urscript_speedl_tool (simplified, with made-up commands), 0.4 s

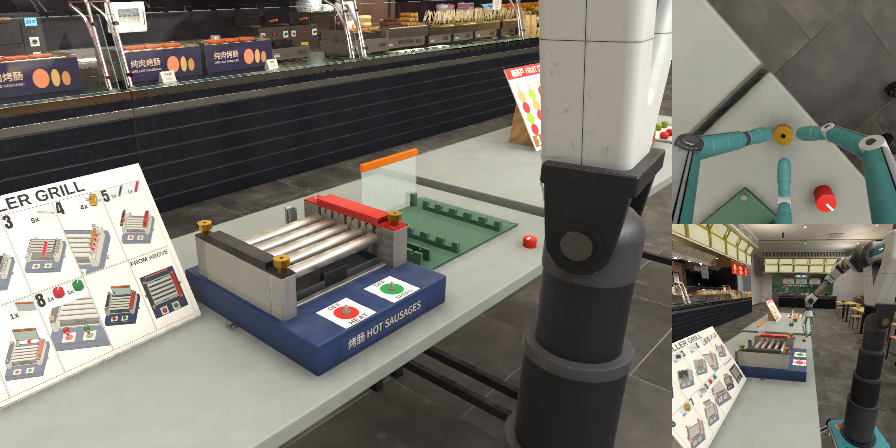R 528 495 1283, -1 100 0, -46 -1 -89, 33, tips 0 -23 200, 20 11 200, -20 12 200. Base. Camera 1326, -1 37 93, 100 2 0

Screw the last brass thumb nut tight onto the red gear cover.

speedl(in_tool([0.001, 0.001, 0.004, 0.00, 0.00, 0.00]), a=5)
rq_move(206)
set_thumb([0.000, 0.000, 0.000])
set_index([0.000, 0.000, 0.000])
set_middle([0.000, 0.000, 0.000])
set_base([0.000, 0.000, 0.000])
